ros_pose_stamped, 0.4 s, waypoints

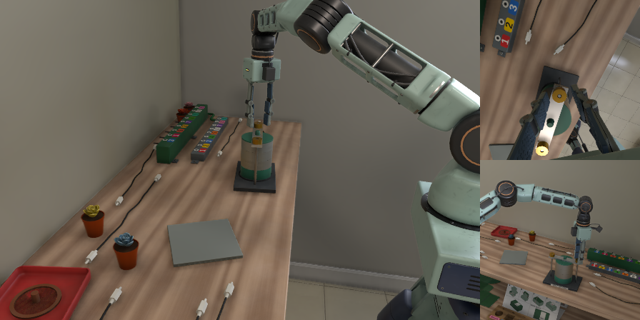R 522 -402 1019, 0 1 -100, -72 -70 -1, 46. Base. Camera 267 733 1391, 24 -88 -40, -96 -28 3
pose: {position: {x: 0.5219, y: -0.4021, z: 1.0190}, orientation: {x: -0.921, y: 0.390, z: 0.003, w: 0.005}}
gripper: {position: 0.0464}
base: {forward: 0.0000, left: 0.0000, turn_left: 0.000}

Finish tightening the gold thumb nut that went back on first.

pose: {position: {x: 0.5205, y: -0.3931, z: 1.0328}, orientation: {x: -0.938, y: 0.347, z: -0.001, w: 0.005}}
gripper: {position: 0.0459}
base: {forward: 0.0000, left: -0.0001, turn_left: 0.000}
